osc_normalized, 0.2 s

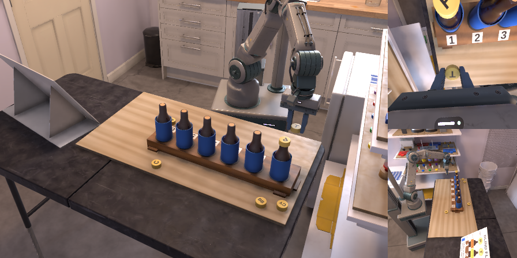R 520 212 161, 1 1 -100, -29 -96 -1, 32. Base. Camera 1541 107 851, -79 -18 -58, -21 98 -1

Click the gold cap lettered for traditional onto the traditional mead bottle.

[0.153, -0.209, 0.155, 0.000, 0.000, 0.000, 0.60, 0.000, 0.000, 0.000]
